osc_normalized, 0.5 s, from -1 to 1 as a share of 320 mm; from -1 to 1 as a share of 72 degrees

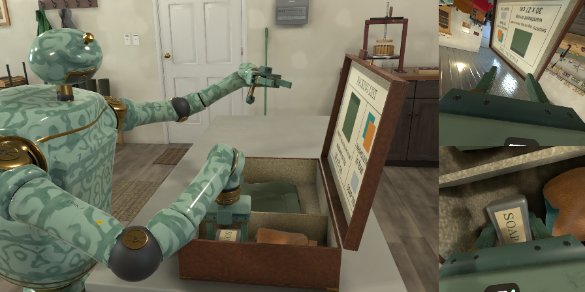R 519 -57 39, 0 0 -100, 100 2 0, 65. L 638 418 347, 57 -82 -4, 80 57 -18, 60. Base. Camera 636 -835 546, -15 94 -31, 99 15 -4

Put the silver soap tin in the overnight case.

[0.001, 0.001, -0.043, 0.006, -0.001, 0.001, 0.01, 0.000, 0.000, 0.000, 0.000, 0.000, 0.000, -0.09, 0.000, 0.000, 0.000]
